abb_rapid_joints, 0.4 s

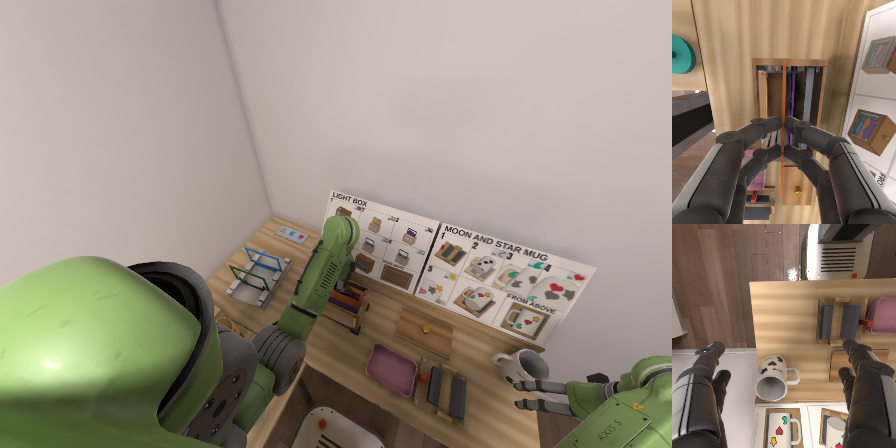R joints 34 -38 86 66 117 151 -6, 364 -385 1044, 0 0 -100, 0 100 0, 126, tips 18 -74 147, 18 74 147, -18 74 147, -18 -74 147. L joints -1 -24 73 62 122 145 -57, 463 194 1015, 0 1 -100, 100 -1 0, 0, tips 18 5 146, 18 -8 146, -18 -8 146, -18 5 146. Torso joints 838. Base. Head 26 45. Camera 105 35 1687, 63 31 -71, 43 -90 0
T_ROB_R: MoveAbsJ [33.5,-37.8,85.6,66.3,117.2,151.2,-6.4], vmax, fine, tool0;
T_ROB_R: g_MoveTo 126.1;
T_ROB_R: Set_thumb [18.4,-73.8,146.7];
T_ROB_R: Set_index [18.4,73.6,146.7];
T_ROB_R: Set_middle [-18.4,73.6,146.7];
T_ROB_R: Set_ring [-18.4,-73.6,146.7];
T_ROB_L: MoveAbsJ [-0.7,-23.8,73.2,62.3,122.0,144.9,-57.5], vmax, fine, tool0;
T_ROB_L: g_MoveTo 0.0;
T_ROB_L: Set_thumb [18.4,5.4,146.3];
T_ROB_L: Set_index [18.4,-8.0,146.4];
T_ROB_L: Set_middle [-18.4,-8.1,145.8];
T_ROB_L: Set_ring [-18.4,5.5,146.1];
Set_torso [837.6];
Set_base [0.0,0.0,0.0];
Set_head [25.7,45.2];

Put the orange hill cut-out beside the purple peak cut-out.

T_ROB_L: MoveAbsJ [-0.6,-20.4,59.8,66.4,130.7,133.1,-48.8], vmax, fine, tool0;
T_ROB_L: Set_thumb [18.4,-7.7,139.6];
T_ROB_L: Set_index [18.4,11.9,136.8];
T_ROB_L: Set_middle [-18.4,9.5,136.7];
T_ROB_L: Set_ring [-18.4,-12.7,136.6];
